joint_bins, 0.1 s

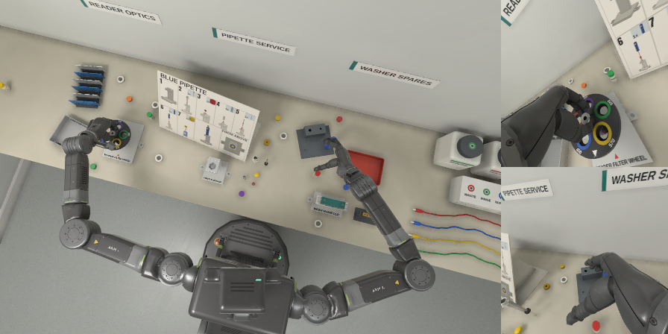R joints 96 63 -91 108 81 -37 69, 540 -170 202, 5 67 -74, 100 -7 0, 96, tips 15 -12 123, 21 106 124, 4 106 125, -13 107 122, -28 104 102. L joints 91 88 -90 69 102 -50 -18, 448 668 116, 1 0 -100, -99 -11 -1, 14, tips 14 -30 124, 25 -58 125, 6 -61 126, -10 -43 56, -22 -42 51. Torso joints 253. Base. Camera 220 31 1357, 18 4 -98, 24 -97 0

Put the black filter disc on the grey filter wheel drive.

128 128 128 128 128 128 128 255 128 128 128 128 128 128 128 128 128 128 128 128 128 128 128 127 128 127 127 132 129 125 0 128 128 128 128 128 128 128 128 128 128 128 128 128 128 128 128 128 128 128
